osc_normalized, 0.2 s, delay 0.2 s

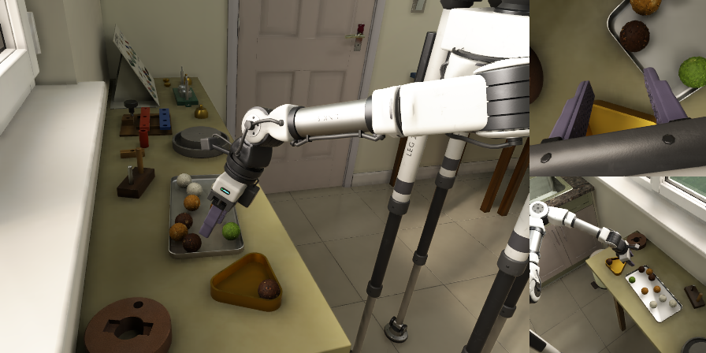R 725 -223 901, 32 -25 -91, -83 -54 -14, 53. Camera 1079 306 1352, -59 -65 -48, -76 65 6

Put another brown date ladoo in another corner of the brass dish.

[0.015, -0.052, -0.010, 0.192, 0.079, -0.093, 0.04]
